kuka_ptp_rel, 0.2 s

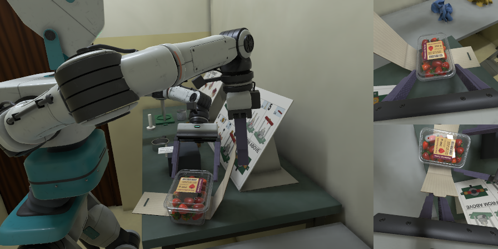R joints 115 41 -103 82 -76 94 -122, 534 -254 159, 8 -2 -100, 30 95 1, 14. L joints 84 15 -89 83 117 -56 130, 428 -141 53, -22 -67 -71, -95 30 0, 112. Torso joints 301. Base. Camera 356 -748 424, 9 94 -32, 99 -12 -6

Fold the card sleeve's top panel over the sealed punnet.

R: PTP_REL {A1 2.05, A2 1.93, A3 -0.24, A4 6.10, A5 2.85, A6 1.28, A7 4.21}
L: GRIP(102.1)
